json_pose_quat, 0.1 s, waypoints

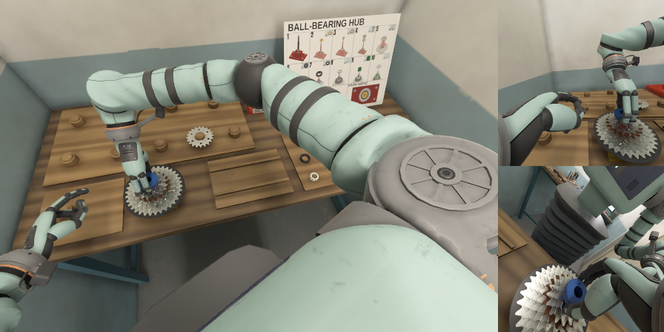R 428 -7 102, -1 0 -100, -92 40 1, 37, tips 12 14 104, 18 64 105, 3 64 105. L 388 111 137, 17 -68 -71, -98 -5 -19, 0, tips 28 -65 80, 24 -92 101, 4 -34 54. Base. Camera 95 -42 576, 41 -34 -84, -58 -81 5
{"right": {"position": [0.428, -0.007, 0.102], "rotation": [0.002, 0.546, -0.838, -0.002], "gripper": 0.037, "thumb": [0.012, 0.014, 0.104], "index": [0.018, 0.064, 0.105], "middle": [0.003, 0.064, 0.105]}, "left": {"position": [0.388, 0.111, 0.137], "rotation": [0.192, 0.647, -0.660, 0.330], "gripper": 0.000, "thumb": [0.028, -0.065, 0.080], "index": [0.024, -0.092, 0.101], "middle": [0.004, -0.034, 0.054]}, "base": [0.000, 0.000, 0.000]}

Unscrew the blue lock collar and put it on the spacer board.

{"right": {"position": [0.428, -0.008, 0.103], "rotation": [0.006, 0.758, -0.652, 0.002], "gripper": 0.023, "thumb": [0.014, 0.027, 0.102], "index": [0.018, 0.055, 0.104], "middle": [0.003, 0.058, 0.103]}, "left": {"position": [0.387, 0.110, 0.137], "rotation": [0.191, 0.648, -0.661, 0.328], "thumb": [0.027, -0.066, 0.080]}, "base": [0.000, -0.001, -0.001]}
